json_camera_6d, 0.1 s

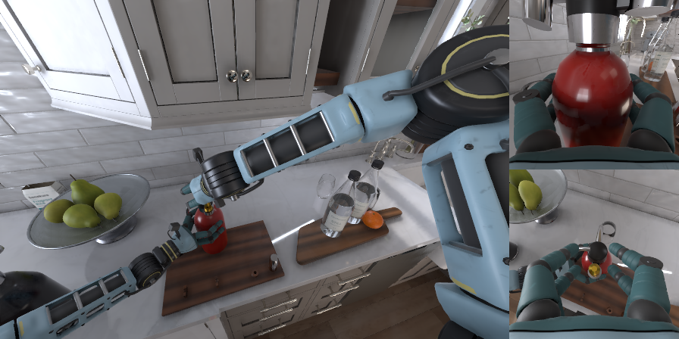R -145 63 481, -44 24 87, 79 -36 50, 40, tips 18 -28 131, 19 28 131, -19 29 131, -19 -28 131. L -158 176 603, 64 -46 61, 77 38 -52, 88, tips 19 50 132, 19 -55 132, -19 -58 131, -19 53 132. Base. Camera 663, 0 -80 -60
{"right": {"position": [-0.145, 0.063, 0.481], "rotation": [-0.428, -0.903, 0.034, 0.791, -0.356, 0.498], "gripper": 0.040, "thumb": [0.018, -0.028, 0.131], "index": [0.019, 0.028, 0.131], "middle": [-0.019, 0.029, 0.131], "ring": [-0.019, -0.028, 0.131]}, "left": {"position": [-0.158, 0.176, 0.603], "rotation": [-0.003, -0.802, -0.597, 0.767, 0.381, -0.516], "gripper": 0.088, "thumb": [0.019, 0.050, 0.132], "index": [0.019, -0.055, 0.132], "middle": [-0.019, -0.058, 0.131], "ring": [-0.019, 0.053, 0.132]}, "base": [0.000, 0.000, 0.000]}

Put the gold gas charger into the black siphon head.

{"right": {"position": [-0.137, 0.058, 0.464], "rotation": [-0.428, -0.903, 0.034, 0.791, -0.356, 0.498], "gripper": 0.040, "thumb": [0.018, -0.028, 0.131], "index": [0.019, 0.028, 0.131], "middle": [-0.019, 0.028, 0.131], "ring": [-0.019, -0.028, 0.131]}, "left": {"position": [-0.158, 0.176, 0.603], "rotation": [-0.001, -0.802, -0.597, 0.767, 0.383, -0.515], "gripper": 0.074, "thumb": [0.019, 0.019, 0.130], "index": [0.021, -0.009, 0.126], "middle": [-0.017, -0.016, 0.130], "ring": [-0.017, 0.013, 0.129]}, "base": [0.000, 0.000, 0.000]}
